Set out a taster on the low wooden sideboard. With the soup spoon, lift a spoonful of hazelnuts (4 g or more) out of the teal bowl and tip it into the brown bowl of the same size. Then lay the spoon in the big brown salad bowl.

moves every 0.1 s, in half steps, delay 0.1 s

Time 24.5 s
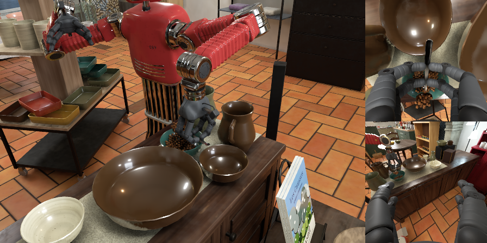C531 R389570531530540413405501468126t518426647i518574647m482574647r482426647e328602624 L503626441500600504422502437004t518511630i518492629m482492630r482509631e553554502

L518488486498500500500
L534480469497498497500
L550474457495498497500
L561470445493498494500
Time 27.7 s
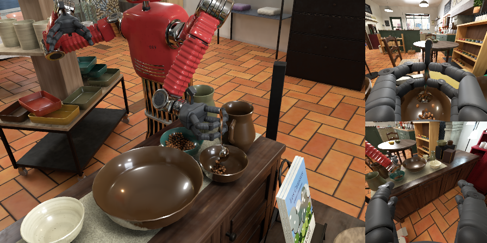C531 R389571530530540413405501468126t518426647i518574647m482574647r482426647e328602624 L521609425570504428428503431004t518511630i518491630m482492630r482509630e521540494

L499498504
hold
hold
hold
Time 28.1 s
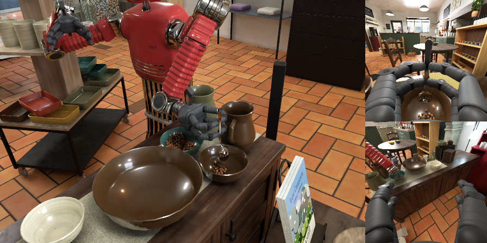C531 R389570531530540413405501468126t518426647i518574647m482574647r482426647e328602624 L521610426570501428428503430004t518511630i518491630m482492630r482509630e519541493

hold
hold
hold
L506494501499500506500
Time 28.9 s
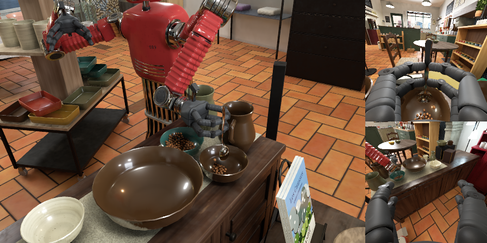C531 R389570531530540413405501468126t518426647i518574647m482574647r482426647e328602624 L523607426570508429429494430004t518511630i518491630m482492630r482509630e524539496

L524474495494496540500
L522476495494494540500
L518478494494492540500
L516480494495492538500
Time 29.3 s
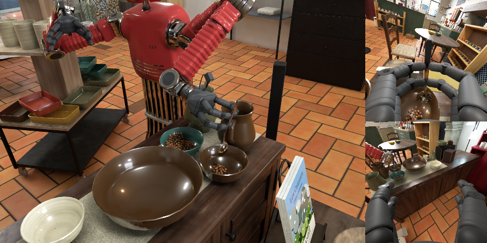C531 R389571531530540413405501468126t518426647i518574647m482574647r482426647e328602624 L527603425567525430436472429004t518511630i518491630m482492630r482509630e539537502

L512480493497490538500
L507478489497488538500
L499478487496486540500
L493478486495486538500
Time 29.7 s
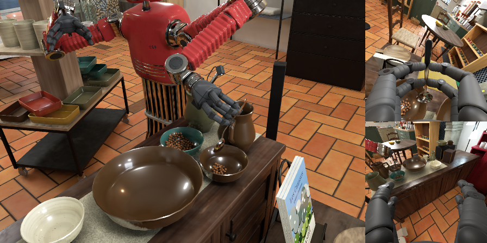C531 R389570531530540413405501468126t518426647i518574647m482574647r482426647e328602624 L529600423563542434452454425004t518511630i518491630m482492630r482509630e549540507

L487478485497486536500
L480478481497484538500
L476482482497482538500
L474486481499482537500
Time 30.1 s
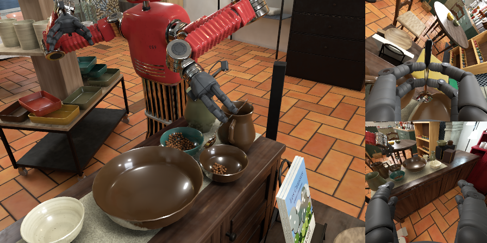C531 R389570531530540413405501468126t518426647i518574647m482574647r482426647e328602624 L526597419557557440475443422004t518511630i518491630m482492630r482509630e552542507

L471488483500482535500
L467494484500480535500
L466500488500478535500
L465508490502478535500
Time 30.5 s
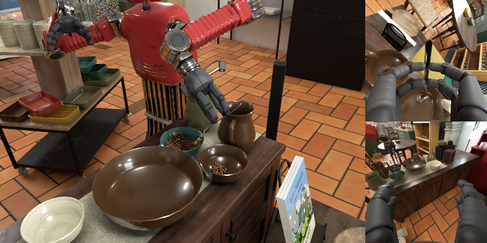C531 R389570531530540413405501468126t518426647i518574647m482574647r482426647e328602624 L519596416549570448501439420004t518511630i518491630m482492630r482509630e549543505

L469514492502478533500
L468520494503476532500
L467522498503476532500
L467526500503474530500
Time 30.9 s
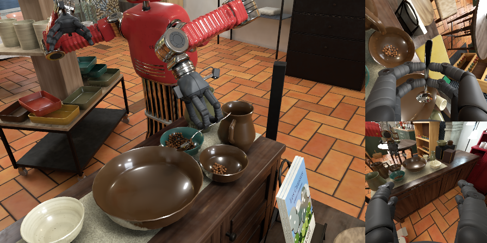C531 R389570531530540413405501468126t518426647i518574647m482574647r482426647e328602624 L512601414539581457529444422004t518511630i518491630m482492630r482509630e544544501

L467528502503474530500
L463530501503474530500
L460532503505472530500
L460532503506470528500
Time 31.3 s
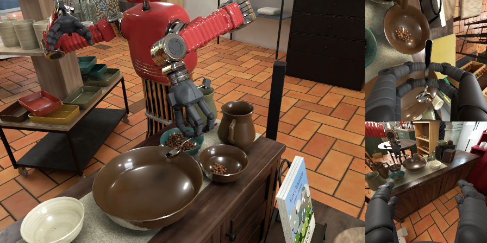C531 R389570531530540413405501468126t518426647i518574647m482574647r482426647e328602624 L504608415529589465554455429004t518511630i518491630m482492630r482509630e540546498

L458530502508470527500
L454530501508470527500
L452532501508470525500
L452534501510470525500
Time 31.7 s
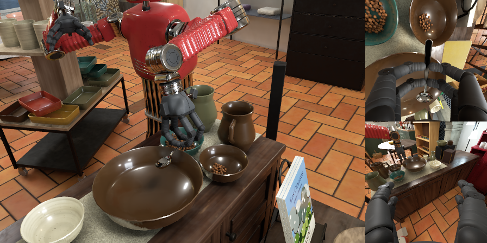C531 R389570531530540413405501468126t518426647i518574647m482574647r482426647e328602624 L494615415518595476575471441004t518511630i518491630m482492630r482509630e534548494

L449534498513470524500
L448538494513470524500
L445542489513470522500
L448552483516474520500
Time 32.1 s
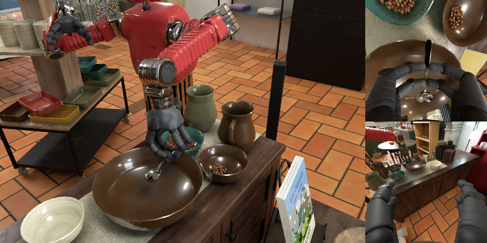C531 R389571531530540413405501468126t518426647i518574647m482574647r482426647e328602624 L483624414506599487590489457004t518511630i518491630m482492630r482509630e526552490

L452560476519480517500
L468560472518488509500m500502498r500495496
L481552475514496501500
L492540484509500498500
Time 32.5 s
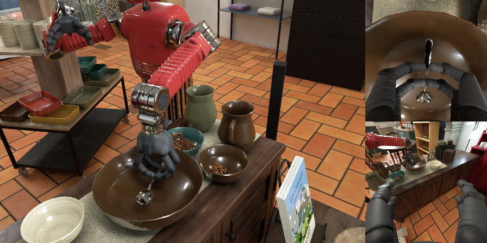C531 R389571530530540413405501468126t518426647i518574647m482574647r482426647e328602624 L474636409498600501595502469004t518511630i518491630m482492630r482508630e510563484

L498530491505500497500
L501524496
L502518499
L502510500498500501500
